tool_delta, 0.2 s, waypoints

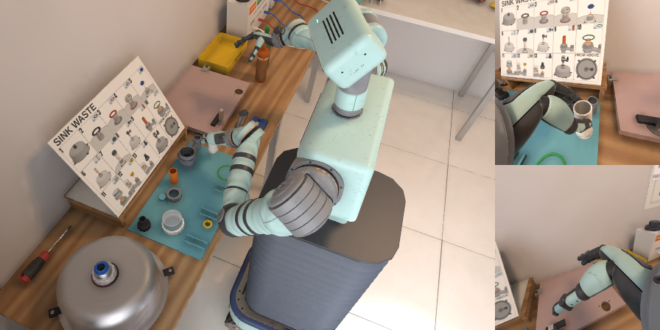R 36 782 1154, -72 57 -39, -48 0 88, 81, tips 13 -10 103, 18 89 104, 3 90 105. L -61 974 909, -15 77 62, 97 0 23, 26, tips 13 -19 105, 20 -57 105, 5 -57 105. Base. Camera 1839, 5 77 63, 100 -6 0

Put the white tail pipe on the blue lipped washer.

R500500500500500500500t500500500i500500500 L492488486501500497485t502484496i499509498m501507498 B500500500
